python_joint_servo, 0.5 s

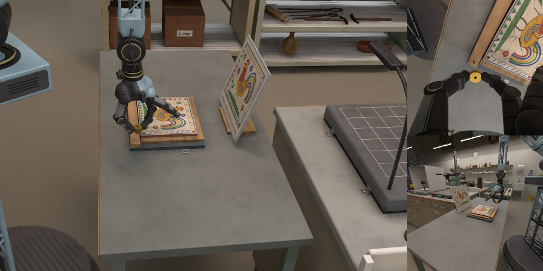R joints 29 37 3 143 6 -4 -24, 412 -173 102, 6 -1 -100, 99 -16 6, 22, tips 0 -23 176, 30 126 156, 0 22 179, -30 126 155. Torso joints 627. Base. Camera -353 -1253 1013, 57 58 -58, 75 -66 7
arm.servo_j([0.514, 0.649, 0.046, 2.501, 0.106, -0.068, -0.425])
arm.gripper.move(0.022)
arm.move_thumb(0.000, -0.023, 0.176)
arm.move_index(0.030, 0.126, 0.156)
arm.move_middle(0.000, 0.022, 0.179)
arm.move_ring(-0.030, 0.126, 0.155)
torso.move(0.627)
base.move(0.000, 0.000, 0.000)

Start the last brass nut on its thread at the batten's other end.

arm.servo_j([0.512, 0.631, 0.044, 2.504, 0.110, -0.053, -0.428])
arm.gripper.move(0.007)
arm.move_thumb(0.000, -0.015, 0.174)
arm.move_index(0.030, 0.127, 0.154)
arm.move_middle(0.000, 0.009, 0.174)
torso.move(0.601)
